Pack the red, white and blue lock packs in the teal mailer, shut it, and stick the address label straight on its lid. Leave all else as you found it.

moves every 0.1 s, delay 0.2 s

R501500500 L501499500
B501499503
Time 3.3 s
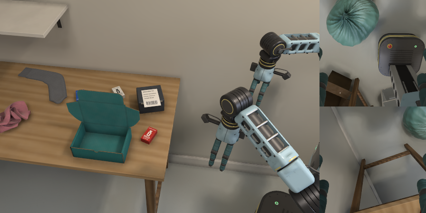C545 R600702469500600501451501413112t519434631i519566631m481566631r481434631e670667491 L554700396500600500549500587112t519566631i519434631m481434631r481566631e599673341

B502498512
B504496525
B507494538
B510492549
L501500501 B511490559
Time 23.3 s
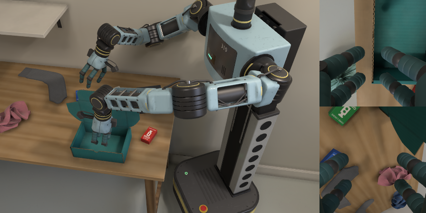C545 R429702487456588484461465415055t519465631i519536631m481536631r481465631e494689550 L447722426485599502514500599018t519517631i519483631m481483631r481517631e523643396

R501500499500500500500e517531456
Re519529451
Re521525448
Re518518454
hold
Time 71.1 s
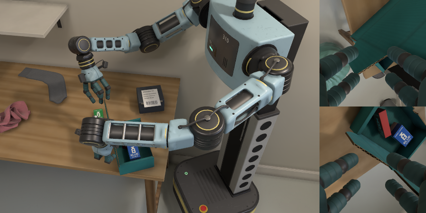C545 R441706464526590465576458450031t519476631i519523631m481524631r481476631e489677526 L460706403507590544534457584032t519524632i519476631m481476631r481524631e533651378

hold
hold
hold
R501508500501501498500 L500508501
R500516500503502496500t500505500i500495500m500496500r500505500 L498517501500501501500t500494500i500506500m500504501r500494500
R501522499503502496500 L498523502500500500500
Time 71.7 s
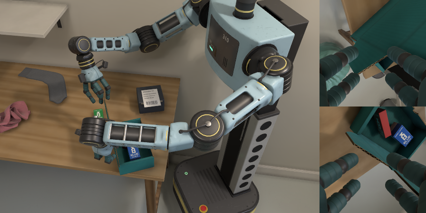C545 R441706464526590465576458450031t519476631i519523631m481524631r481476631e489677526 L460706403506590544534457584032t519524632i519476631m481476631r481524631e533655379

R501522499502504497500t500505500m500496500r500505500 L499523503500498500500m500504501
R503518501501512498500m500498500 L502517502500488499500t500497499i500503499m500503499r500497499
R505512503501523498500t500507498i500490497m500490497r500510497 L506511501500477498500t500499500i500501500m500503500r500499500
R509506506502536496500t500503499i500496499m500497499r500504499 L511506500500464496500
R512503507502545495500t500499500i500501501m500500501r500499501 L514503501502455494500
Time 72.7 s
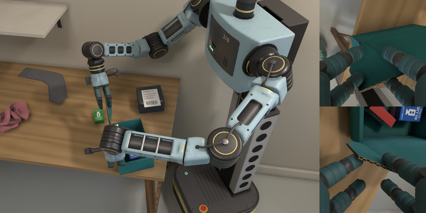C545 R446715466509589456519455413021t518482631i519518631m481518631r481483631e502692532 L464715404484589542470455584020t519518632i519482631m481481632r481519631e550663367

R517502496495555492500 L512502514510445496500
R516502493493555493500t501500501e543525489 L510501515510445498500r500498500
R515502492493554494500i500499500e543522484 L507501516510447499500
R513502491493549496500 L505501516510452500500
R509501492494540497500 L503500513508461501500
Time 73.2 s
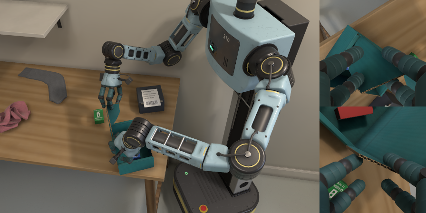C545 R451716464484587453451451428022t519481631i519520632m481518631r481482631e518703531 L468716408461587531420451535020t519518632i519482631m481482631r481520631e561665361

R503500497497517499500i500497499 L501500506504483501500r500496499
R498500503501492501500t500495500i500502499m500505500r500494500 L499499498499507500500t500506500i500495500m500497500r500501499
R493499507504470502500t500487499i500511499m500511500r500488500 L498499491495529500500t500512500i500488500m500489500r500510499
R490499510505457503500t500485499i500513499 L497498488493543500500i500489500m500487500r500512499
R489498509505450504500t500488499i500511499r500492500 L495498488493550501500m500487500r500512499
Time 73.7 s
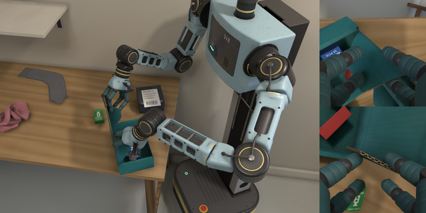C545 R453716463472585456431450448026t519479632i519521631m481520631r481480631e522705529 L469716411452585523414450507025t519521632i519480631m481481631r481520631e562666361

R489497508504448505500t500493499 L494497489494552502500m500490499r500505500
R490495507503451505500i500502500 L495495491494549502500r500501500
R491492507502458504500t500505499i500492499m500493498r500507498 L496492492496543503500m500499500r500498501
R494484508500474502500t500513499i500482497m500483496r500517496 L498484492499526502500m500504500r500498500
R495479510498492499500t500504501i500498501m500502500r500499500 L501479490502508500500
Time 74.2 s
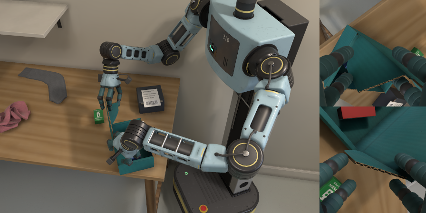C545 R449716465498588452481452414052t519464630i519533630m481529631r481471631e507696534 L467716406473588540438452562043t519530632i519470631m481465630r481531631e555664364

R492481515496509495500t500501501e497497499 L501481483506491498500
R487489517494520491500t500497501 L500489478509480496500
R482499510493526489500 L491498481512474495500
R480505499493528489500i500502500m500502500 L482505490512472495500
R486508488494524490500 L481508504510476495500
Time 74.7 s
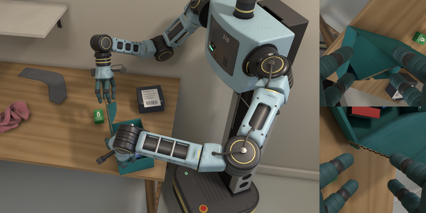C545 R446710469504586449485450415041t519471631i519528631m481528631r481472631e504694534 L466710402476586545442450564043t519530632i519470631m481469631r481530631e555662363

R495508481496519493500 L485508514508482497500
R501506485 L492506515
L498503510502495500500
R503501497499502500500 L500500505
hold
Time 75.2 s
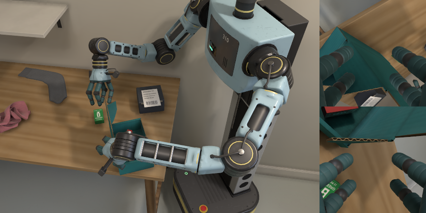C545 R441713465498582442454448428043t519470631i519530631m481530631r481471631e506696530 L460713402467581548423447536043t519530632i519470631m481469631r481530631e554665365

hold
hold
hold
R508499497500501500500 L507500506500501500500
R516500495 L512502512
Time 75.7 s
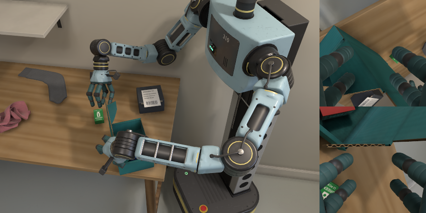C545 R441713465498581442453448429043t519470631i519530631m481530631r481471631e507696529 L459713403466581548423447535043t519530632i519470631m481469631r481530631e554665365

R523502493500502500500 L517504516
R526504493 L518505517500501500500
R526506494 L519507517
R525508495500500500500 L518509517m500501501
R524511496 L518511515
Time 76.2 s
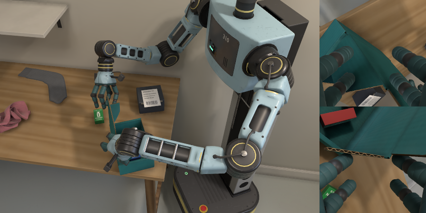C545 R448714462496581442452448430044t519470631i519530631m481530631r481471631e512700530 L464714407467581548423447536043t519530632i519470631m481469631r481530631e558666363

R523513498 L517513514
R522515499 L518515512
R521517501 L517517510
R519518502 L517519508
R518520503 L515520506
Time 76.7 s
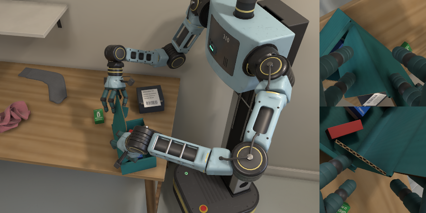C545 R457719461496581442452448430044t519470631i519530631m481530631r481471631e519704532 L471719413467581548423447536043t519530632i519470631m481470631r481530631e562667362

R516522504 L514521506
R514523504 L512521505
R512524503t500501500 L511523504m500501500
R510524503i500498499 L509523502
R506521506 L508520498
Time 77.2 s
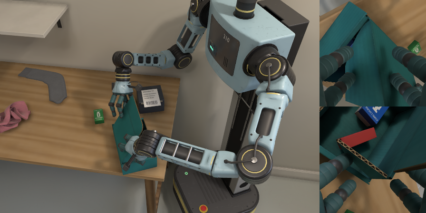C545 R463727462496581442452448430045t519470631i519531631m481530631r481471631e526706535 L476727415467581548423447536043t519530632i519470631m481470631r481530631e566670362

R502516509i500497499e508503503 L507513493
R501511509i500496500 L507499486
L509483482500501501500t500506500i500495500m500495500r500505501
R501502503i500494500 L512462487501505505500t500517500i500483500m500483500r500518501
Ri500493500 L517446497503510508500t500527499i500472499m500472499r500528500
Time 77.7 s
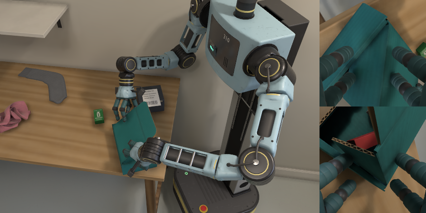C545 R465734464497581442452448430047t518470631i519533631m481530631r481471631e530707537 L479733412467581548423447536044t519530632i519470631m481470631r481530631e569670361

Ri500492500 L519434508504514512500t500522499i500476499m500476499
Ri500491499 L521430517505516513500i500485499r500514499
Ri500491499 L521432528507517513500
Ri500490499 L519438539509518512500
Ri500490499 L516449550510517510500m500499500
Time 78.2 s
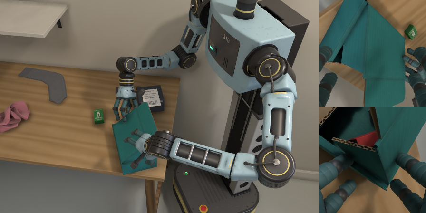C545 R465734465496581442452447430047t518471631i519533631m481530631r481471631e530707537 L486710412465575556436437544097t519557631i519443631m481443631r481557631e578662355

Ri500489499 L511462558510516507500e484504504
Rt500500501i500489499 L502478559508512504500e473509508
Ri500489499 L494493556506508501500
L488503550504505500500
L487507543503503499500
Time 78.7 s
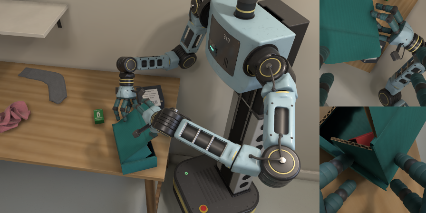C545 R465734465496581442452447430045t518470631i519531631m481530631r481471631e530707537 L491694430469564570453426547099t519558631i519442631m481442631r481557631e575662356

Rt500501499i500490498 L491506530
hold
hold
hold
Ri500492499
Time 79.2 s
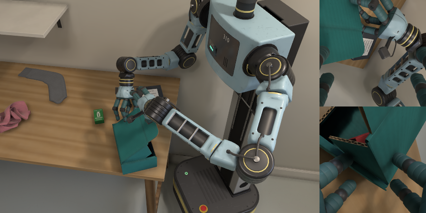C545 R465734465496581442451448430042t518470631i519529631m481530631r481471631e530707537 L486696446473561574454424546099t519558631i519442631m481442631r481557631e564667361

Ri500493499
hold
Ri500494499
L500500501
Rt501501500i500495499
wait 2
Ri500495499
Ri500496499
Rt500501500
L504503503
Rt499500499 L510510505
R499495505t499500500i500497500r500499500 L516516507
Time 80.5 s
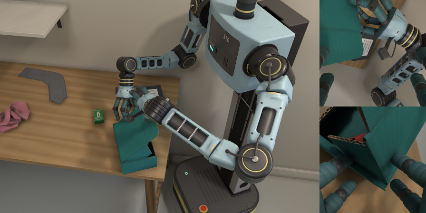C545 R465734465496581442452448430042t519470631i519529631m481530631r481471631e530707537 L486696446473561574454424546099t519558631i519442631m481442631r481557631e564667361

R495487513 L519520508
R482484513499498501500i500498500 L517517507
R462488505498495501500t500499500i500501500 L511511506
R447497490498490503500i500503500 L506506503
R440504476498484507500
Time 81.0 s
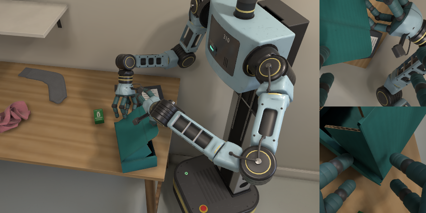C545 R462731468497581441453447430040t518470631i519527631m481530631r481470631e526706538 L492702448473561574455424546098t519558631i519443631m481442631r481557631e567669361

R450507464500477512500
R470507456502469519500 Li500498500
R490507451504462524500i500501500 L504504502
R502507448505459527500 L509513503
R511507447503458527500 L513523504i500497499
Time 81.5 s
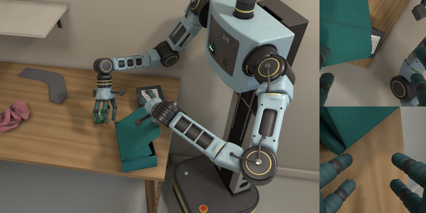C545 R443733456503581441481443420044t518469631i519529631m481530631r481470631e506696527 L492703448473561574454424546098t519558631i519443631m481442631r481557631e568669360

R518508448499458527500 L515531505
R526509451494460525500 L515535505
R531509455490462523500 L514537505
R532510464489469518500 L512537504i500497499
R527512478492479512500 L510537504
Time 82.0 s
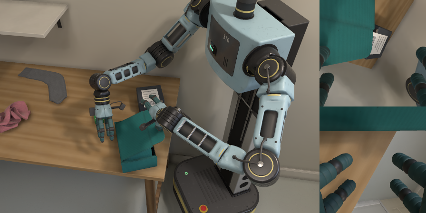C545 R448736436505583444547448428044t518469631i519530631m481530631r481470631e503692517 L497713450473561574454424546099t519558631i519443631m481442631r481557631e572673361

R519511490495489506500 L509534504
R511508497 L508530503i500497500
L507526503
L506524502
L505524502
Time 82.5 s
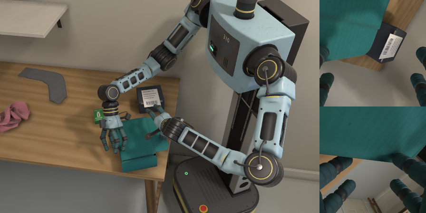C545 R457741428508579439568451446044t518469631i519530631m481530631r481470631e506694516 L500727451473561575455424546099t519558631i519442631m481442631r481557631e574677363

L503524502i500494499
R498500501500505494500 L501523502501500499500i500492498
R493500501500514484500i500500501 L500521501i500490497
R489500501504526476500 L500517501i500490497
R486503499513536473500 Li500489497
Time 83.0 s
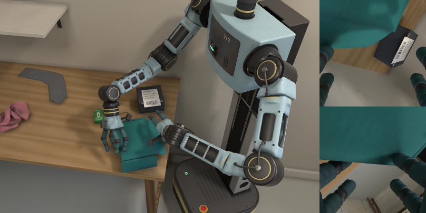C545 R457741428509578438566449445045t518469631i519530631m481530631r481470631e506694515 L502736451474561575454424546095t519558631i519446632m481442631r481557631e574680365

R487505496525540478500 L499505501i500493498
R491507494536538486500t500501500
R496506493537525498500 L499497500i500501500
R502503494531503507500 L496490499
R505501496520490510500t501501500 L491484498i500504501
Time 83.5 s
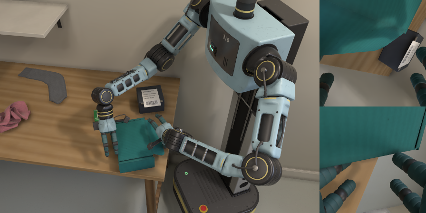C545 R452743427509589456517455412045t518469631i519530632m481530631r481470631e501684503 L502739451474561575453424546106t519558631i519435629m481442631r481557631e574682366

R505499499511488508500 L486480497499500502500i500507502
Rt501501500 L483478497498499503500i500509503
Ri500500499 L481477497498498503500i500510503
L481477497497497504500i500510503e489491497
L481478497497496504500i500509503e490491497
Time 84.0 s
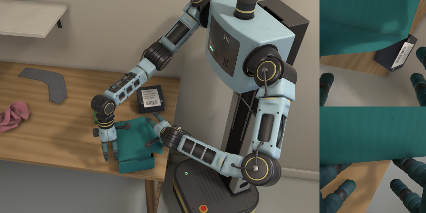C545 R452744426502597478525478406045t519470631i519531632m481530631r481470631e501677495 L498734450472562574453424546105t519558631i519436629m481442631r481557631e572679365

L481482497496495504500i500508502e490493498
L481488497496495504500e490496500
L483492498497496504500i500505501
L489496499
Li500503501
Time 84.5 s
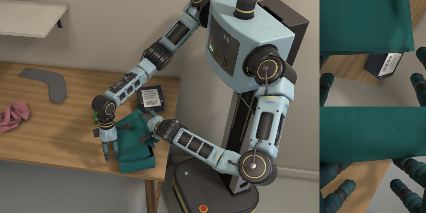C545 R452744426502598478526479406045t519470631i519530631m481530631r481470631e501678495 L490727448465563569453425546097t519558631i519444631m481442631r481557631e569677364

Li500502501
Li500501501
Li500500501
L499499502498500500500
L495502506490498494500i500501500
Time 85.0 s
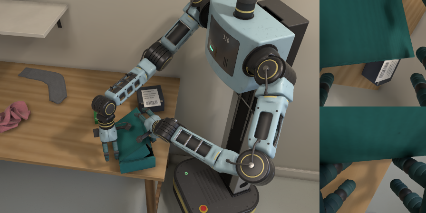C545 R452744426502598478526479406044t519470631i519530631m481530631r481470631e501678495 L488727448463563568454424546097t519558631i519444632m481442631r481557631e568677365

Ri500500501 L491505510480497490500i500501500
L492509513470499492500
L496511514464504498500i500501500
L501513512463509500500
L506513511464511499500i500502500
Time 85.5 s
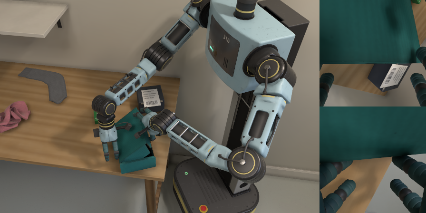C545 R452744426502598478526479406044t519470631i519530631m481530631r481470631e501678495 L487729450468576556447436556099t519558631i519442632m481442631r481558631e561677368

Rt499500500 L510512509471504495500
L514510509480495492500t499497501
L514512508490490493500i500502500
Ri500500499 L513516507497490495500t499498501
Rt501500500 L510521504500494497500i500499500
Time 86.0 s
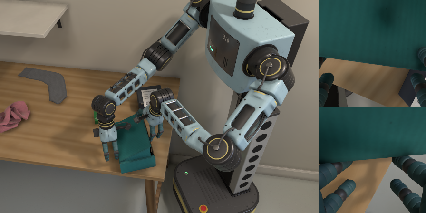C545 R452744426502598478526479406044t518470631i519530632m481530631r481470631e501678495 L489734453474594522450467580101t519559631i519442631m481442631r481558631e547677378

L507522502501498499500
L504522501t500497501
L502520500
L501514500
hold
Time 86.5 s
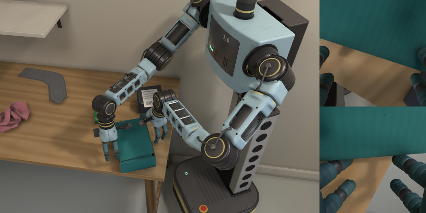C545 R452744426502598478526479406044t519470631i519530631m481530631r481470631e501678496 L493743454476595519442471576100t518559631i519442631m481442631r481558631e547681381

hold
hold
R495491501499502502500 L503488501500500499500
R488481501499504505500t500506500i500495500m500494500r500506500 L504475503502501499500t500493501i500506500m500507501r500495500
R485468504499504506500t500502500i500498500m500498500r500502500 L508464509508505499500t500488500i500512500m500513500r500489500
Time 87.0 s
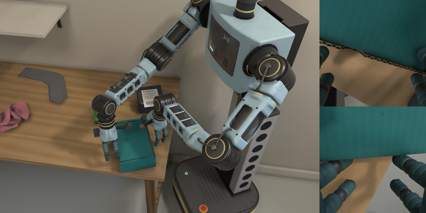C545 R452744426502598478526479406044t519470631i519530631m481530631r481470631e501678496 L493745454476595519443470576101t518559631i519442631m481442631r481558631e548681381

R486458508500503507500t500507499i500490498m500489498r500510498 L512464516516511499500t500490499i500512500r500489500
R488453522503502511500t500505500i500496500m500495500r500505500 L516476525525518499500t500490499i500511500m500511500r500489500
R489452535506502514500i500496500 L516490531532523499500t500489500i500512500m500512500r500489500
R489454545509502516500t500504500i500497501m500497501r500503501 L514500536537525501500t500488500i500512500m500512500r500489500
R489457548511501515500t500504501i500497501r500503501 L510504537539525503500t500488500i500512500m500512500r500489500
